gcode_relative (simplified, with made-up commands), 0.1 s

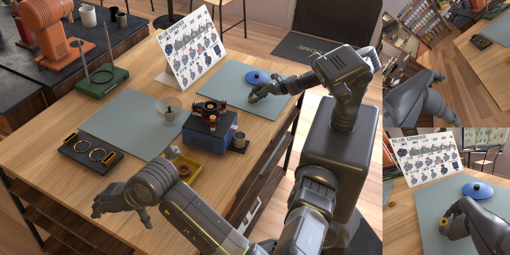R 409 -517 25, 55 44 -71, 63 -78 0, 9, tips 16 29 125, 16 63 126, 6 44 67, -10 41 58, -21 40 53. L 397 486 409, 0 0 -100, -100 0 0, 96, tips 15 12 123, 21 -106 124, 4 -106 125, -13 -107 122, -28 -104 102. Base. Camera 27 858 1142, 34 -65 -68, -90 -44 -2

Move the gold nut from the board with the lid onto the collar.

T1 G91 G1 X-0.4 Y-1.3 Z1.5 A-2.1 B2.6 C-0.2 S0.0
T1 M100 (index) -0.5 0.9 0.0
T1 M100 (ring) 0.1 0.9 0.1
